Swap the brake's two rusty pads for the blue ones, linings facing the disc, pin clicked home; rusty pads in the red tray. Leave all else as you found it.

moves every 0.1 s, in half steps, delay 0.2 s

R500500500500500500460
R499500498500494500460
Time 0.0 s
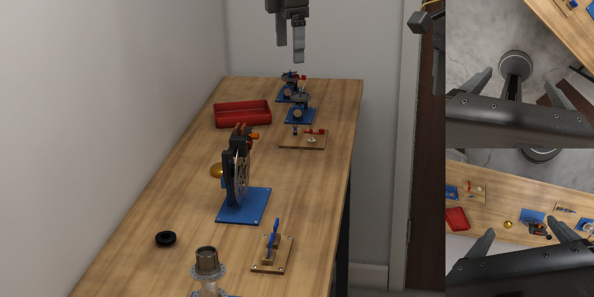C525 R527606578500600500519500402110e577526613 L582602488500600500481500598110e617500441

R496502495500484500460
R492506491500464500460
R487512485500442500460
R481516477500420500460
R475518474500402500472
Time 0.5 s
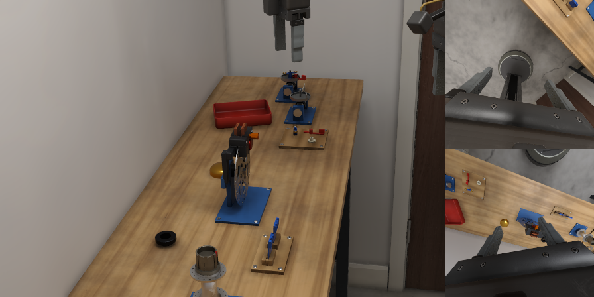C525 R526607577500600500536500407067e577526612 L582602488500600500481500598110e617500441

R474520472500392500500
R473520471500390500500e477512467
R473520471500388500500e476518468
R473520471498388501500e474522472
R473520471498388501500e477520470
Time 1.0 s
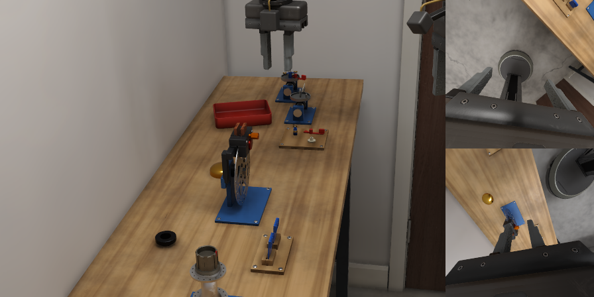C525 R519612570501600500595499467032e572527603 L582602488500600500481500598110e617500441

R473520471500388503500e479518468
R474520472501388502500e479520466
R474522469500388500500e478522464
R476528471500394500500e477528467
R477538475500402500500e478530471
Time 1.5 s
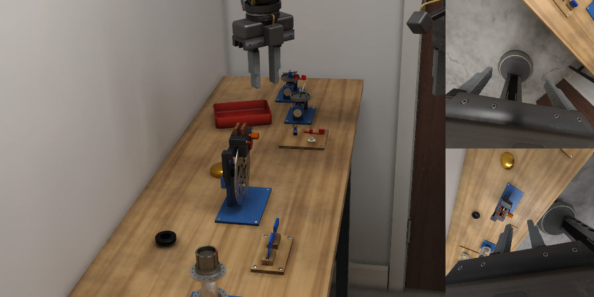C525 R513616564500600500586500552032e566532595 L582602488500600500481500598110e617500441

R482548481500422500500e479538484
R487554488498446501500e481538493
R494548492498472501500e487532500
R499536498
R502520499500498500500
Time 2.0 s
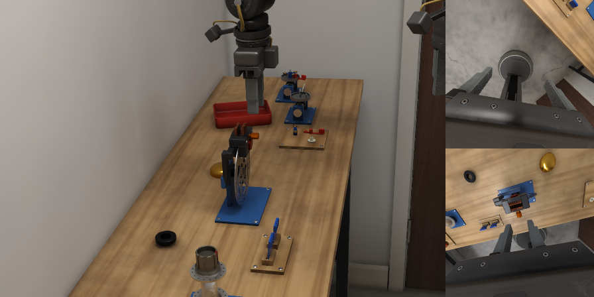C525 R508626558501600500528500596032e560541589 L582602488500600500481500598110e617500441

hold
hold
R500502500501500502496
R500516500
R500532500e491532511
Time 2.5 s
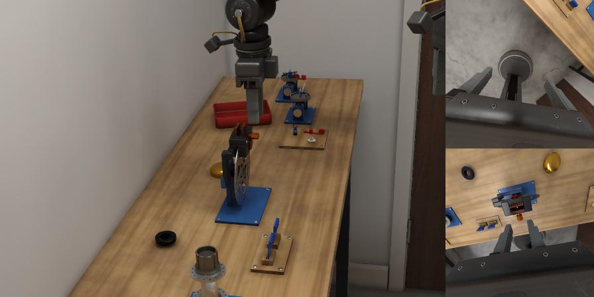C525 R508631557500600500523500597032e559544589 L582602488500600500481500598110e617500441

R500548500
R498554501 L500500500
R500546500
R503530500
R502512499
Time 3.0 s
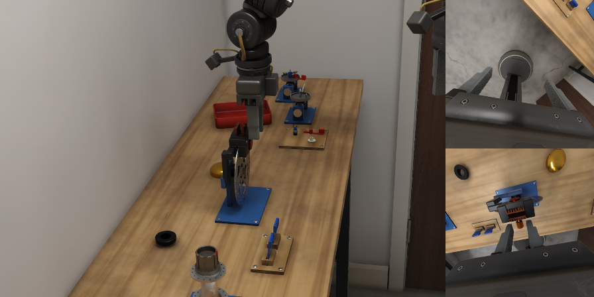C525 R508641558500600500523500597028e557550590 L582602488500600500481500598110e617500441

hold
hold
R500500500500500500472
hold
hold
hold
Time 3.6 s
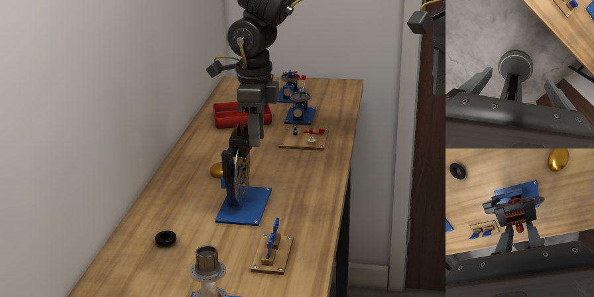C525 R508644557500600500523500597028e556553590 L582602488500600500481500598110e617500441

hold
hold
R509500498
R515500496
R523500494
R532498491
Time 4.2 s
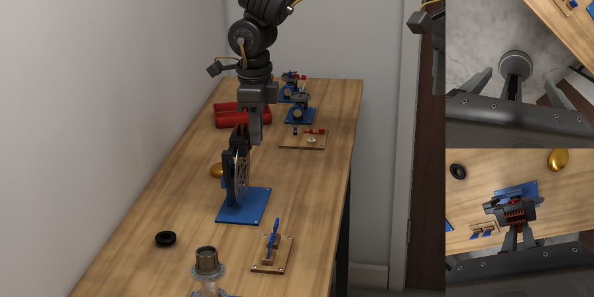C525 R508644558499600500524500597013e556553591 L582602488500600500481500598110e617500441

R536498490
R534498490
hold
hold
R502500499
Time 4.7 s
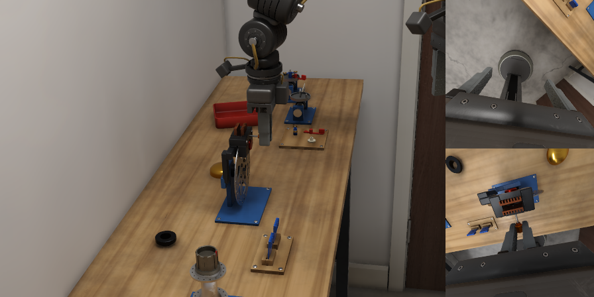C525 R513644556499600500524500597013e557552594 L582602488500600500481500598110e617500441

hold
R500500500
R500502500501500507500
R498506501504500517500
R497508500505500522500
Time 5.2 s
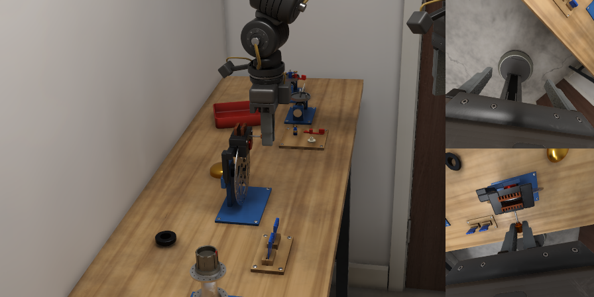C525 R513644556500600500523500597013e557552594 L582602488500600500481500598110e617500441

R498506501504500517500
R499504498502500509510
R499502498501500504509
hold
R500500500
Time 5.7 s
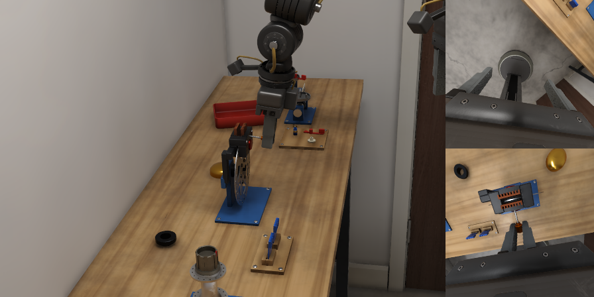C525 R513645556487599504524500597013e558552597 L582602488500600500481500598110e617500441

R501494502499500498524
R501484502498500494500
R500470500497500487500
R497454500496500480500
R483454504495500481500
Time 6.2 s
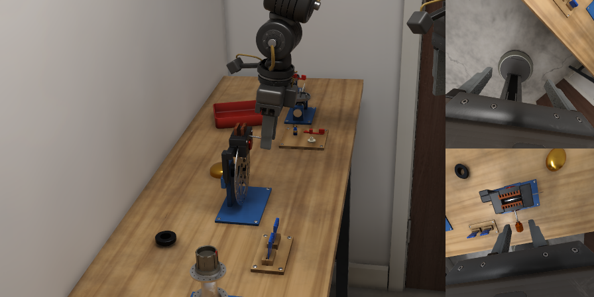C525 R513644556489599503524500597044e558551597 L582602488500600500481500598110e617500441

R460468508497500487500
R443486514
R441500513
R455510512500500500500
R477514506
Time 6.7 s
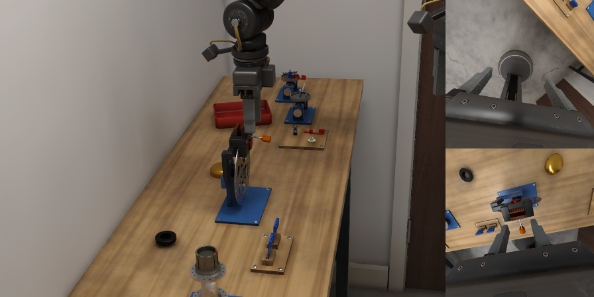C525 R506636558500600500523500597046e557549589 L582602488500600500481500598110e617500441

R493512504
hold
hold
hold
R499500498500500500460
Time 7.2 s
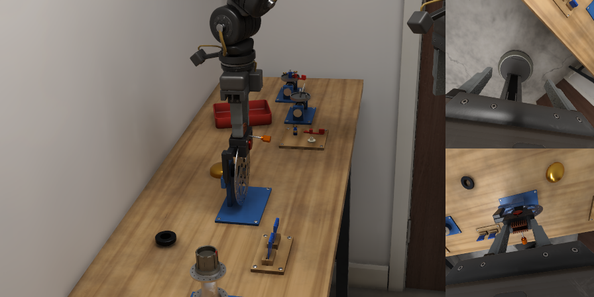C525 R500638560500600500523500597046e555552585 L582602488500600500481500598110e617500441

R499500498500500500460
R500502500500500500460
R501500502500500500461
R500500500
hold
hold
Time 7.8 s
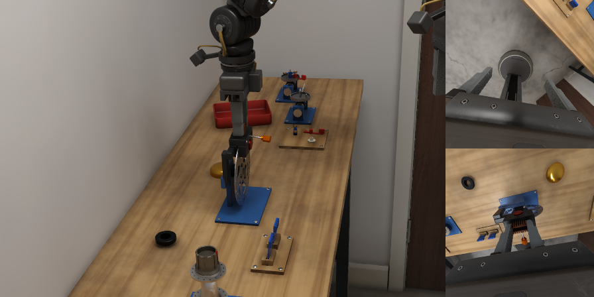C525 R500638559500600500523500597029e555553585 L582602488500600500481500598110e617500441

hold
R500490500
R500476500
R500454500
R501440502
R501436517501502504500
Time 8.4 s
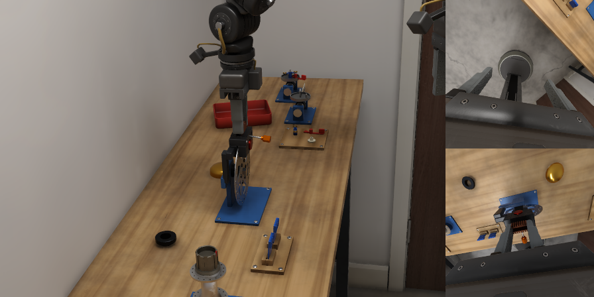C525 R500636559500600500523500597029e556551584 L582602488500600500481500598110e617500441

R502448540502504506500
R502474577503506513500e525470573
R502498611505508519500e533480605
R504518635505510522500e538502630
R506526644506510523500e541526633
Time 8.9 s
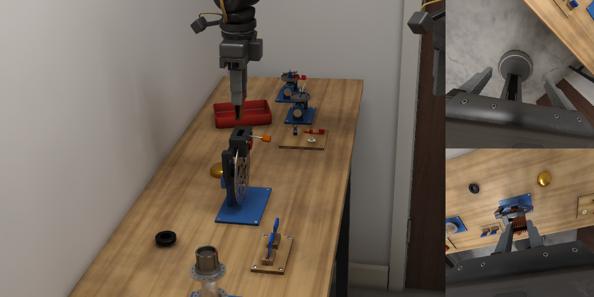C525 R500624564497600501525500597029e560543591 L582602488500600500481500598110e617500441

R504530648508510525500
R504530645509510524500e552544618
R504528645511512525500e557546609
R504528645511512525500e561558603
R504528645511512525500e565564597
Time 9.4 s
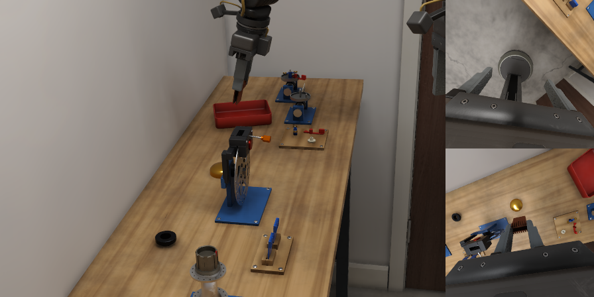C525 R501630603476597508534500594029e571548623 L582602488500600500481500598110e617500441

R505528650511512525500e568562587
R504528648512510524500
R504530645512510524500
R505536637511510522500
R507546630511510522500
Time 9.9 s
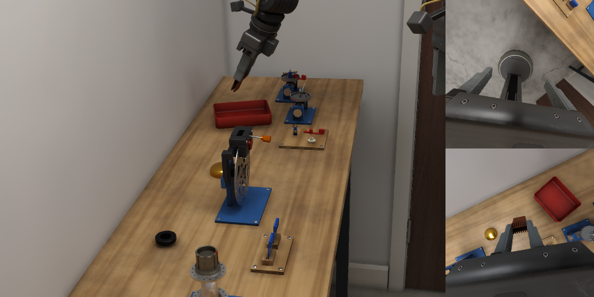C525 R502637636459589519542500591029e587563645 L582602488500600500481500598110e617500441

R505560611510508518500
R503574591509506514500
R501576557506504510500
R499572527
R498552504e495528497
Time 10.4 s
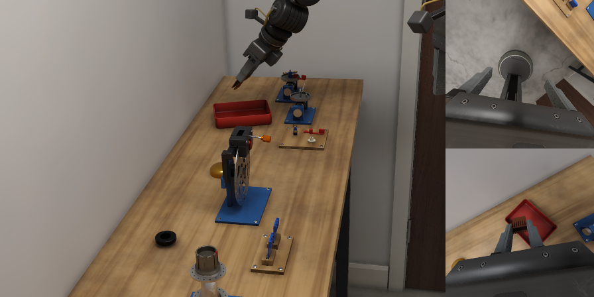C525 R503649668447579530550500587029e598574655 L582602488500600500481500598110e617500441

R499532496e493520495
R500514497e499512498
hold
hold
hold
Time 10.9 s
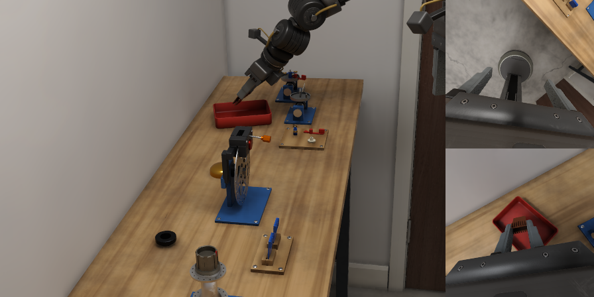C525 R503662674445577533551500586029e597580654 L582602488500600500481500598110e617500441

hold
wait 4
R500510500
R498524501
R500536503
R498540501
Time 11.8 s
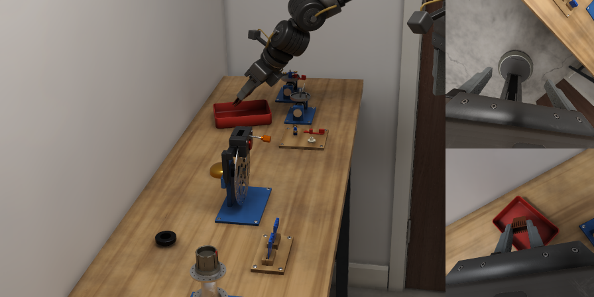C525 R503664674445577532551500586029e597580654 L582602488500600500481500598110e617500441

R501534502
R502524499500500500517
hold
R500502500
R500500500
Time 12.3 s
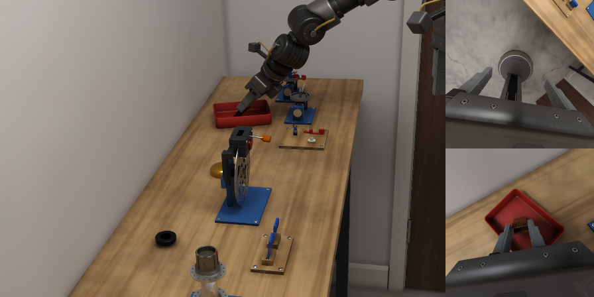C525 R503671674445577533551500586033e594584652 L582602488500600500481500598110e617500441

hold
hold
hold
R502484499
R502462499
R500426497
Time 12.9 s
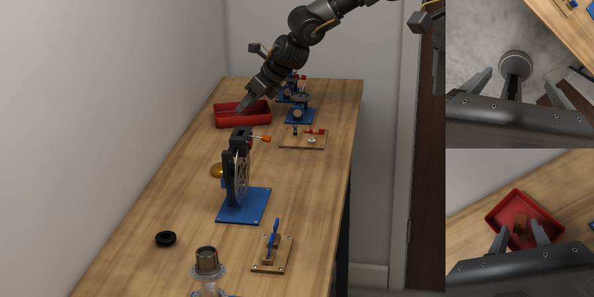C525 R503672674445577533551500586046e594584652 L582602488500600500481500598110e617500441

R501394492
R501370476499500498500
R504366455499498496500
R504376424496496493500e497452497
R505396397494494490500e477452485
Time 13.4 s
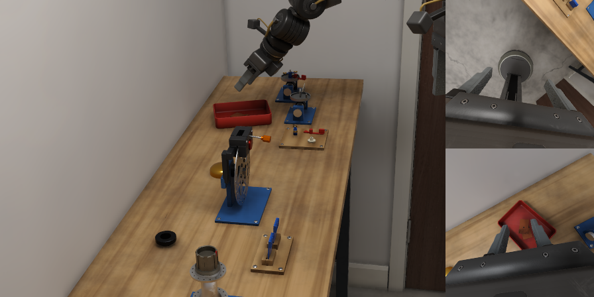C525 R503653672445577532551500586046e600577656 L582602488500600500481500598110e617500441

R504422371494494487500e460452471
R505448357493494485500e447458461
R508472347491494484500e439460452
R508488342491492484500e434456443
R510498340493492482500e428450430
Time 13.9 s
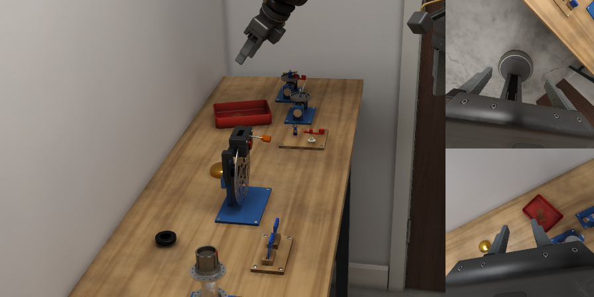C525 R505629646450582526546500589046e595566652 L582602488500600500481500598110e617500441

R509502343493492482500e429446421
R509504343493492482500e432446413
R511504345491492484500e436448405
R511502345491492484500e439456400
R511502345493492482500e441468396
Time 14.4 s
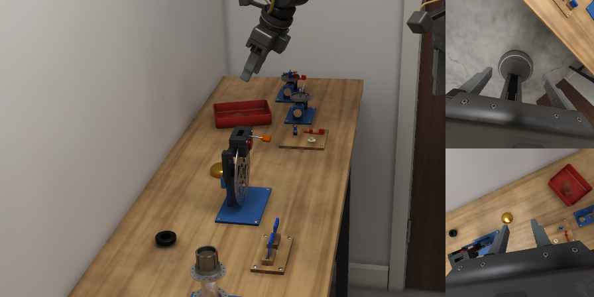C525 R507628608460590518541500591046e578554634 L582602488500600500481500598110e617500441

R511502345494492484500e446468386
R511502345494492484500e453474382
R509500346494492484500e459484380
R511502345493492482500e466486372
R509500346494492484500e476484369
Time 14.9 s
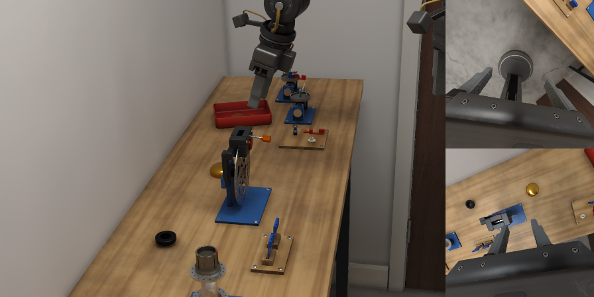C525 R509628573471595511535500594046e564545607 L582602488500600500481500598110e617500441

R510502348494492484500e482494366
R512506349494492484500
R510516353494492484500
R507542371495492488500
R504572392497494490500
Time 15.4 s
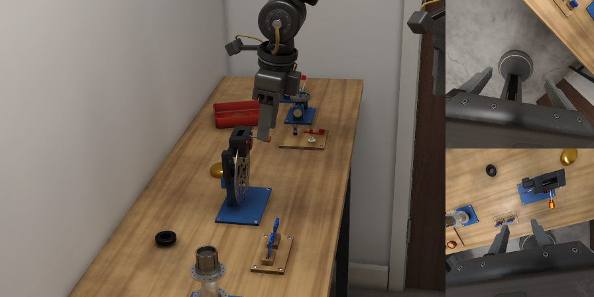C525 R511629534484599505529499596046e558544574 L582602488500600500481500598110e617500441

R500596429496496493500
R498604457
R496598485
R497582497500500500500
R498556501
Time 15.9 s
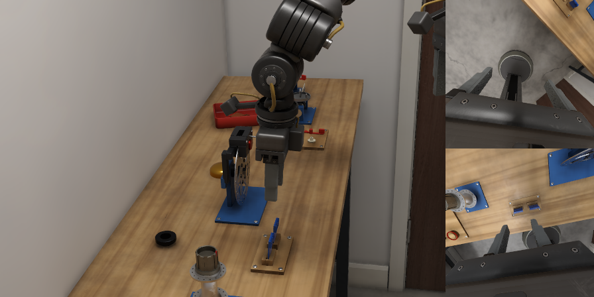C525 R513647506494600502524500597046e556559550 L582602488500600500481500598110e617500441

R500534500
R500514500
hold
R498500501
hold
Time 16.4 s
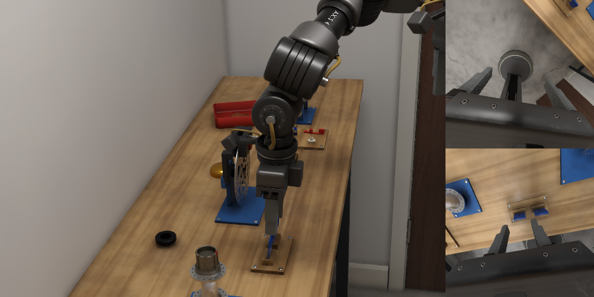C525 R512661506495600502524499597046e555569547 L582602488500600500481500598110e617500441

hold
R500510500
R500524500
R498538501
R497542503
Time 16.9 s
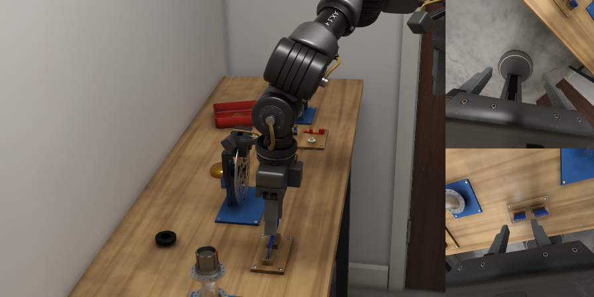C525 R512661506494600502524500597046e555569547 L582602488500600500481500598110e617500441

R497534503
R498522501
R497508500498500501500
R500504500
hold
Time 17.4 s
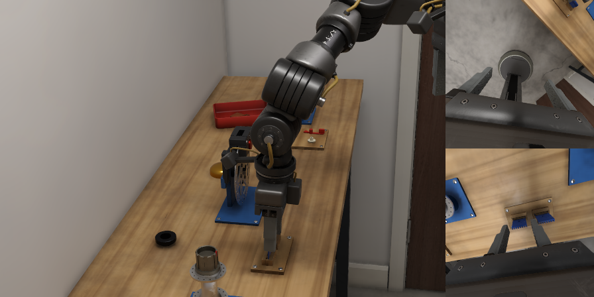C525 R512669506495600502524500597046e555575546 L582602488500600500481500598110e617500441

R501500502500500500460
R500500500500500500460
R500500500500500500460
R500500500500500500460
R500500500500500500470
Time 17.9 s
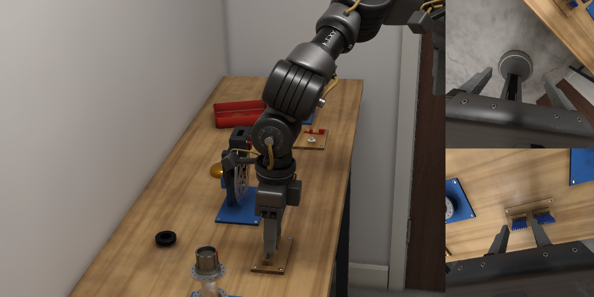C525 R511670506494600501524500597042e555576547 L582602488500600500481500598110e617500441

hold
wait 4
R501500502
hold
hold
hold
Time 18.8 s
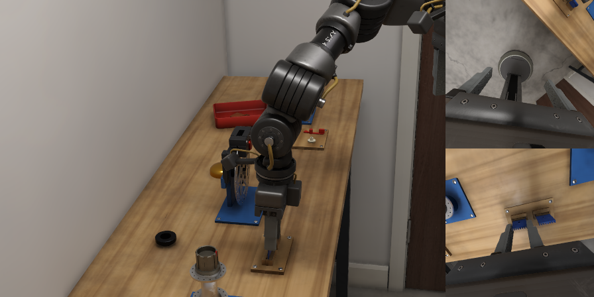C525 R511670506494600501524500597029e555576547 L582602488500600500481500598110e617500441

R503476500
R504446499
R506410498
R507384499
R507364505
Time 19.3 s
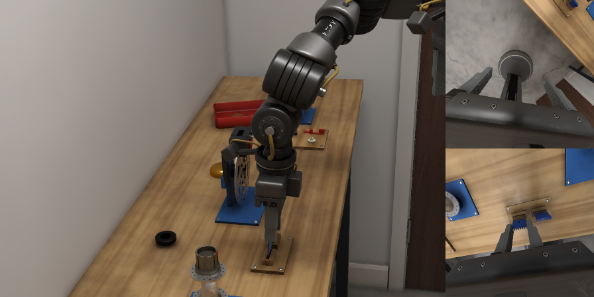C525 R512664506494600501524500597029e555572548 L582602488500600500481500598110e617500441

R504356515
R498358535500500497500e520400527
R495374562e523402540
R483402595499500496500e517422564
R477434621499500496500
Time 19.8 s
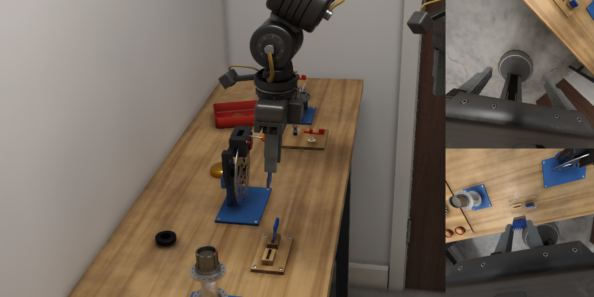C525 R513633509494600501524500597029e557550553 L582602488500600500481500598110e617500441

R468468639499500496500
R466490646499500496500
R468504639500500494500
R472508625
R481518589500500497500
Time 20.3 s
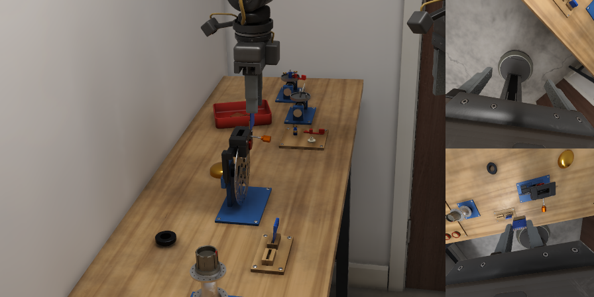C525 R506618542498600500524501597029e560539573 L582602488500600500481500598110e617500441

R488528554
R494532524
R497526505
R500514500
hold
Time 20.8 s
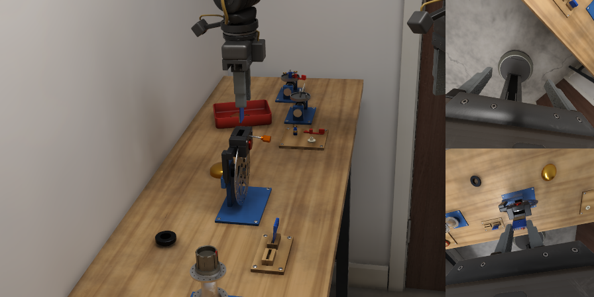C525 R502624559500600500524500597029e559543584 L582602488500600500481500598110e617500441

hold
hold
hold
R499512498502500499500
R499522498500500497500
R499528498
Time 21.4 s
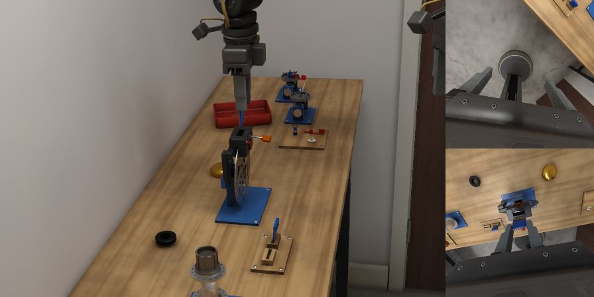C525 R502625559500600500524500597029e558544585 L582602488500600500481500598110e617500441

R500524500
R503524500
R504524499
R504526499
R502528499
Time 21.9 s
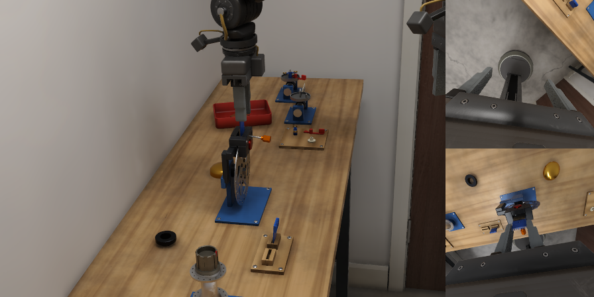C525 R502631559501600500524500597029e557547584 L582602488500600500481500598110e617500441

R502526499
R502522499
R502512499
R502508499
hold
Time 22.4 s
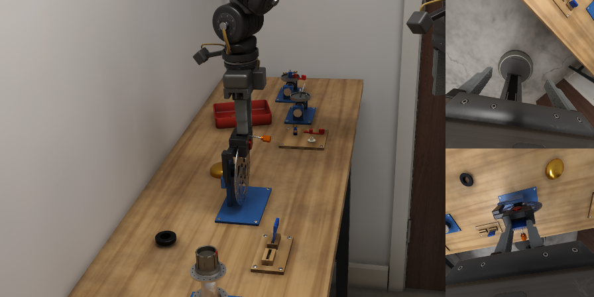C525 R502638559501600500524500597029e556551585 L582602488500600500481500598110e617500441

hold
hold
R502500499500500497510
R502500499500500497509
hold
R500500500
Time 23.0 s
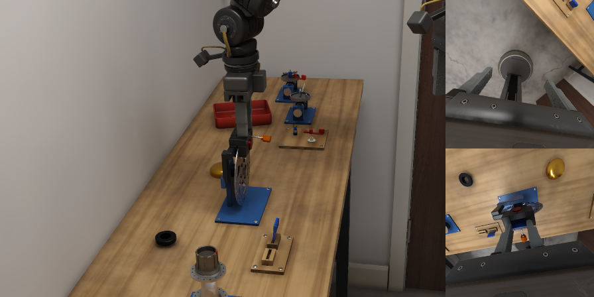C525 R502639559501600500524500597029e556552585 L582602488500600500481500598110e617500441

R500492500500500500508
R500476500
R502462493
R509454479500500503500
R519458448
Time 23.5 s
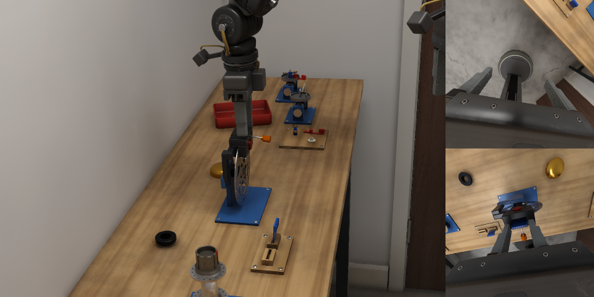C525 R502638559502600500524500597038e556551584 L582602488500600500481500598110e617500441

R530472412501500504500
R538492384502500506500
R545510370502500506500
R542534379502502506500
R535560395500502506500
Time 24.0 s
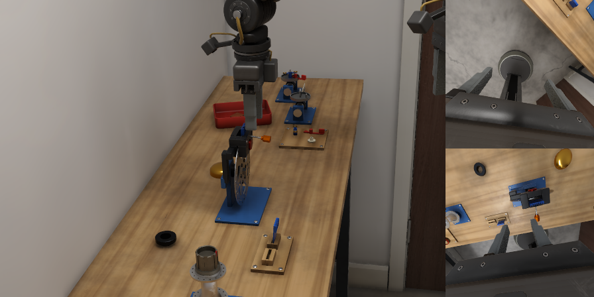C525 R508629543499600501524500597046e557545579 L582602488500600500481500598110e617500441

R522584424
R514602452498500501500e486560462
R505602475
R501588492
R499566498
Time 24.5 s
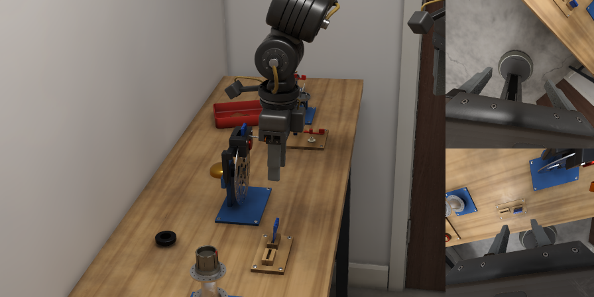C525 R515645520495600501525500597046e554555565 L582602488500600500481500598110e617500441

R500542500
R500522500
hold
hold
hold
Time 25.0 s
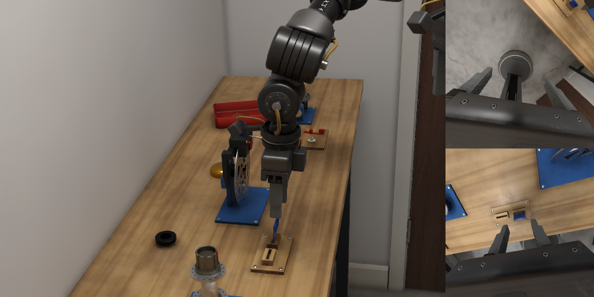C525 R515660519495600501524500597046e553565563 L582602488500600500481500598110e617500441

hold
R498510501
R498522501501500502500
R498536501
R497542500
R497536500
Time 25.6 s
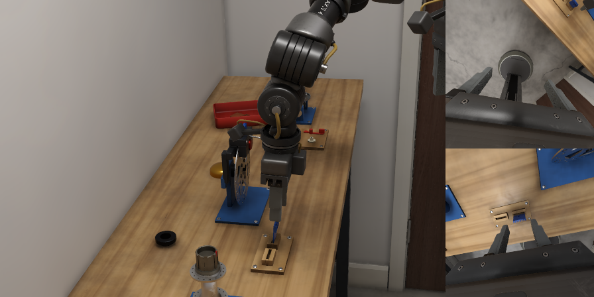C525 R515663519495600501524500597046e552567562 L582602488500600500481500598110e617500441

R498522501
hold
R500502500
hold
R502500499500498500460
